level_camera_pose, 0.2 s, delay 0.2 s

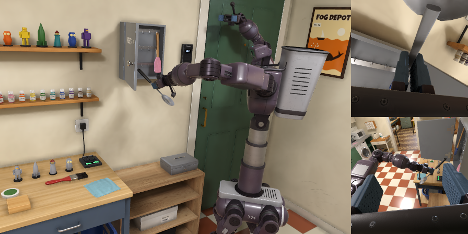R 347 -74 2172, -65 4 -76, -76 1 65, 94. L -102 368 1847, -66 44 61, -56 24 -79, 8. Camera 1043, 2 29 96, 100 -7 0
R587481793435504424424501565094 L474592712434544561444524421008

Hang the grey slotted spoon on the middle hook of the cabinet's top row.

L472561719443522579422515440000
